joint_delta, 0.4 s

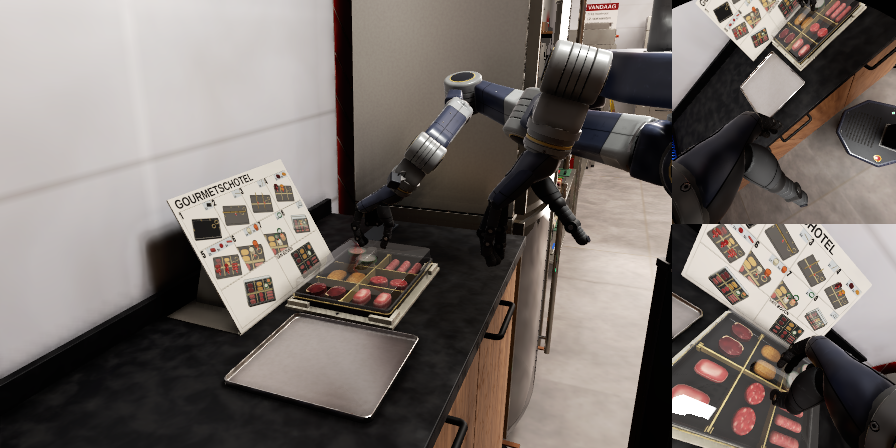R joints 58 97 -107 114 50 -74 99, 474 -278 120, 0 0 -100, 84 -54 0, 34, tips 15 22 125, 24 71 126, 6 71 125, -10 40 66, -22 39 60. L joints -61 98 58 125 -100 -114 -100, 304 185 272, -30 22 -93, -76 53 37, 96, tips 15 12 123, 21 -106 124, 4 -106 125, -13 -107 122, -28 -104 102. Torso joints 671. Base. Camera 624 888 549, -5 -95 -31, -100 7 -3

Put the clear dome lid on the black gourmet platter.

R484509511638497401615500t500499500i500500500r500500500l500500499 L500500500499500500501500 B500500500
